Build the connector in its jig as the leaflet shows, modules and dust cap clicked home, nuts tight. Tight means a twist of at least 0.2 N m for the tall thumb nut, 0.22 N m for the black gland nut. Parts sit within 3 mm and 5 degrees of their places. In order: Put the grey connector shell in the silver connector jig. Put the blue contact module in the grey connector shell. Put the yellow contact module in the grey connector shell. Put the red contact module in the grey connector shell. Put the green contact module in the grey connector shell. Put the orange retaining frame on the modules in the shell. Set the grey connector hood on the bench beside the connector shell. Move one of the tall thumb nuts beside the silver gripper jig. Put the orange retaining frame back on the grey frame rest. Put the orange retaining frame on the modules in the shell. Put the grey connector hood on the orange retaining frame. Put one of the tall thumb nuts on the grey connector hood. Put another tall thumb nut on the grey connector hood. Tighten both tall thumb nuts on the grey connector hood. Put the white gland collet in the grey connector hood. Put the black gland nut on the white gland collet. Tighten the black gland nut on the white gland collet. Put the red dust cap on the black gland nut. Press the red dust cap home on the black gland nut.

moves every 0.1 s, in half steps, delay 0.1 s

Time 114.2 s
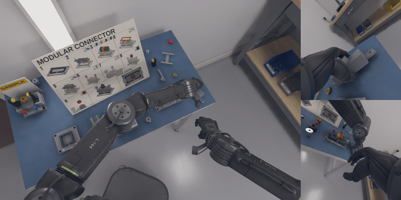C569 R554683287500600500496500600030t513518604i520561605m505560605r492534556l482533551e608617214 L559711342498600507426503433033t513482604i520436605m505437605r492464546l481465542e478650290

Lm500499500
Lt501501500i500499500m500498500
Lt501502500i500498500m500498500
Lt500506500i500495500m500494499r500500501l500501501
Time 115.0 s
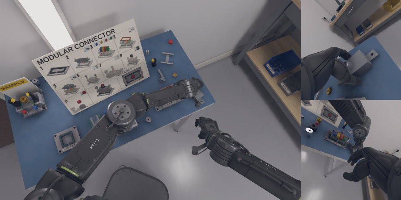C569 R554683287500600500496500600030t513518604i520561605m505560605r492534556l482533551e608617214 L559711342498600507426503433069t513502604i520418605m505422605r492465550l482466545e478650290

Lt499505499m500495500l500500503
Lt499496502r500500504
Lt500493503r500500502l500500501
Lt500495502l500500501
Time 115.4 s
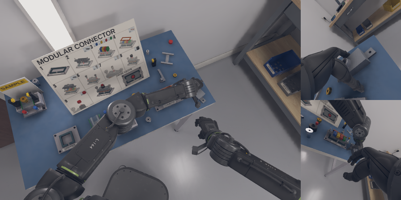C569 R554683287500600500496500600030t513518604i520561605m505560605r492534556l482533551e608617214 L560711342498600507426503433081t512511603i520414605m505414605r492466555l482467549e478650290

hold
hold
L497486497l501501501
L497472497
L497452497
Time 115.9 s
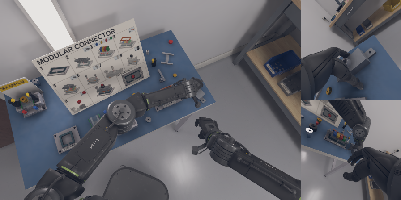C569 R554683287500600500496500600030t513518604i520561605m505560605r492534556l482533551e608617214 L560711342498600507426503433081t513508604i520414605m505414605r492466555l482467550e478650290

L496436499
L497418497
L496404499t500497500i500501500m500503500
L497386497498500499500t500491500i500507500m500509500e487440515
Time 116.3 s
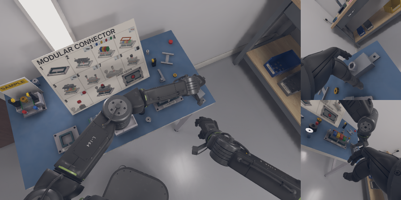C569 R554683287500600500496500600030t513518604i520561605m505560605r492534556l482533551e608617214 L560701342498600507426504433081t513507604i520414605m505414605r492466555l482468550e475645293

L496372499t500488500i500511500m500512500e492432512
L493364496496498499500t500489500i500511500m500512500
L485364495t500488500i500510500m500512500
L457382490496496499500t500487500i500511500m500512500
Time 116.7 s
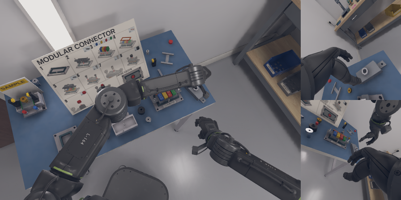C569 R554683287500600500496500600030t513518604i520561605m505560605r492534556l482533551e608617214 L559681342499600507426504433058t513496605i520425606m505426605r492466555l482468550e472634295

L423406483496496499500t500489500i500511500m500510500
L391442479494496500500t500496500i500504500m500505500e388464535
R496498499500500500500 L371472477494496500500t500497500i500505500m500503500
L363492474494494500500i500503499
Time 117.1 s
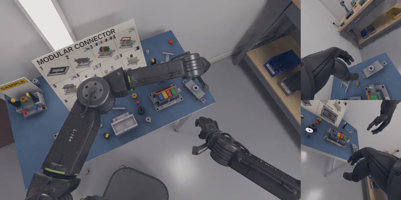C569 R554683287500600500496500600030t513518604i520561605m505560605r492534556l482533551e608617214 L550664340500600505428503431034t513484605i520436606m505438605r492466555l482468550e460625300

L359498473494494500500t501491498i499506499m500505499r500500498l500499499
L359500473494494500500t500498500i500502500m500501500r499500500l500499500
L359502473494496500500t500501500i500500501m500499500
L360502471494496500500r500500501l500500501e370502481
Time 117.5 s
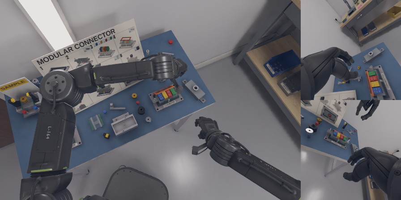C569 R554683287500600500496500600030t513518604i520561605m505560605r492534556l482533551e608617214 L527663336500600503430502429025t513478604i519441605m505442605r492466554l482467549e436625303

L362502472493496502500i500499500
L362502472491494501500
L361502474
L361502474494496500500
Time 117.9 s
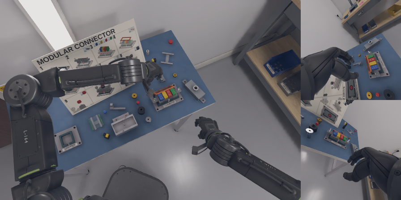C569 R554683287500600500496500600030t513518604i520561605m505560605r492534556l482533551e608617214 L503663332501600500432500427030t513482604i520440606m505439605r492466555l482467550e413625298

L361502474494496500500
L362502472494494500500
L362502472494494500500
L362500472494494500500
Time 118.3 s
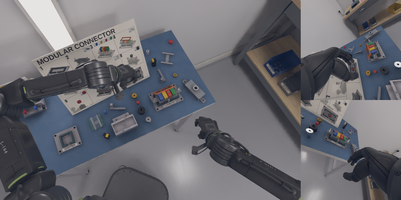C569 R554683287500600500496500600030t513518604i520561605m505560605r492534556l482533551e608617214 L480663327502600497434499425030t513482604i520439605m505439605r492466555l482467550e392627287

L362502472494496500500
L362500472494496500500
L362500472494496500500
L361500474494494500500
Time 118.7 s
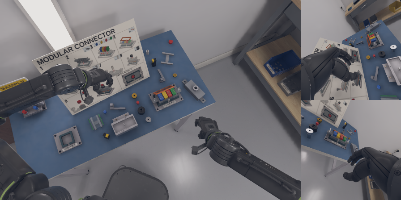C569 R554683287500600500496500600030t513518604i520561605m505560605r492534556l482533551e608617214 L457663323502600494436497423030t513482604i520439605m505439605r492466555l482467550e376629270

L362502472494494500500
L362502472494494500500e457510393
Re499502502 L362500472e468514399
L363500474494496498500e476516406
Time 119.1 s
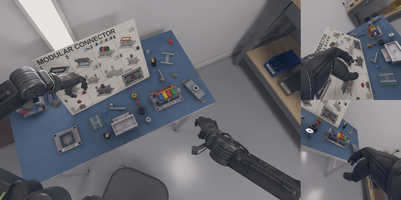C569 R554683287500600500496500600030t513518604i520561605m505560605r492534556l482533551e608617214 L433663318503600491439495421030t513482604i520439605m505439605r492466555l482467550e366630251

L363500474494496498500e482512414
L362502472494494498500e488508420
L363500474496494501500e491498430
Re499500502 L363500489496494501500e497480453
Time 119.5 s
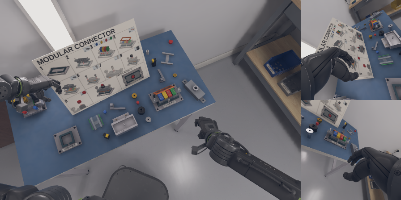C569 R554683287500600500496500600030t513518604i520561605m505560605r492534556l482533551e608617214 L410663314505599489441494420030t513482604i520439605m505439605r492466555l482467550e363633235

L369500510496494501500e501468485
L384500546496494501500e503468535
L402500582496494501500
L421500607496496499500
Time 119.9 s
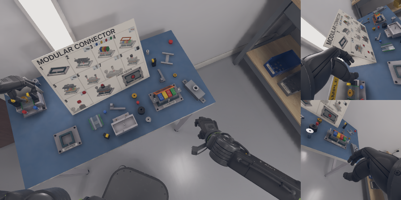C569 R554682287500600500496500600030t513518604i520561605m505560605r492534556l482533551e608617214 L388663315506599486443492418030t513482604i520439605m505439605r492466555l482467550e362629231

L430500618498496499500
L436502620497496501500
L441510615499496502500
L454528595
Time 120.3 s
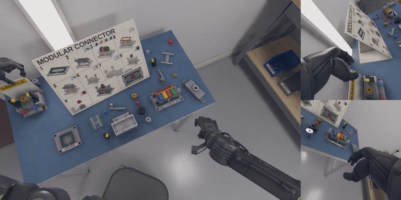C569 R553683287500600500496500600030t513518604i520561605m505560605r492534556l482533551e608617214 L375663334508598484445491417030t513482604i520439605m505439605r492466555l482467550e366629250

L467550569
L481562540
L490564518
L497556503
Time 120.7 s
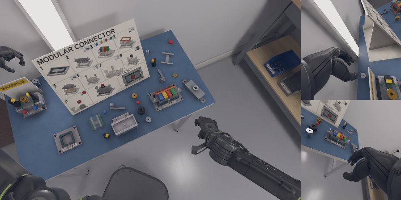C569 R554683287500600500496500600030t513518604i520561605m505560605r492534556l482533551e608617214 L368670348509598484445491417030t513482604i520439605m505439605r492466555l482467550e374631267

L499542497
L501524498
hold
hold
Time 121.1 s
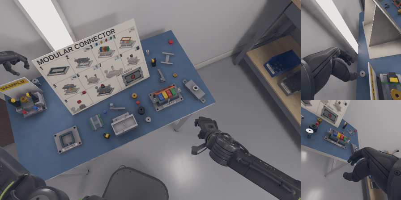C569 R554682287500600500496500600030t513518604i520561605m505560605r492534556l482533551e608617214 L368678349508598484446491417030t513482604i520439605m505439605r492466555l482467550e374632268

hold
hold
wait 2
L506496496
hold
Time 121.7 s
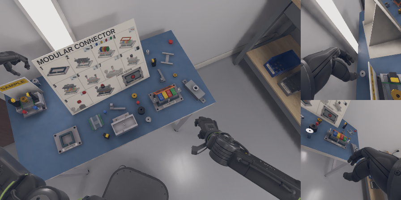C569 R554683287500600500496500600030t513518604i520561605m505560605r492534556l482533551e608617214 L368678349507598484446491417030t513482604i520439605m505439605r492466555l482467550e374632268

hold
hold
hold
L501510496t500502500i500498500m500498500
L501524496498500499500
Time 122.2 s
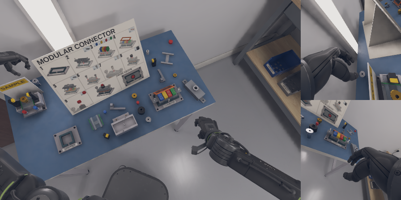C569 R554683287500600500496500600030t513518604i520561605m505560605r492534556l482533551e608617214 L368678348507598484446491417030t513482604i520439605m505439605r492466555l482467550e374632267

L501538496m500499500
L501548498
L501556498
L501560496
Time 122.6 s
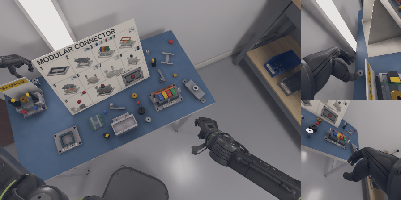C569 R554683287500600500496500600030t513518604i520561605m505560605r492534556l482533551e608617214 L368685348508598483446490417034t513484604i520437605m505438605r492466555l482467550e375634268

L501558496
L501552496
L501546498
L503540497
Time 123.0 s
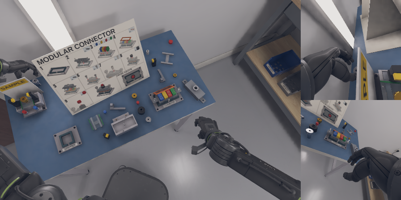C569 R554683287500600500496500600030t513518604i520561605m505560605r492534556l482533551e608617214 L368695348508598483446490417034t513484604i520437605m505438605r492466555l482467550e376637269

L501532498
L501526496
L501518498
L501514496
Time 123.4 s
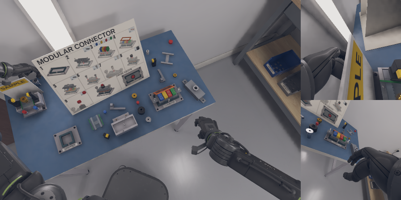C569 R554683287500600500496500600030t513518604i520561605m505560605r492534556l482533551e608617214 L368701348508598483446490417034t513484604i520437605m505438605r492466555l482467550e377639271

L501510496
L501506496
hold
hold
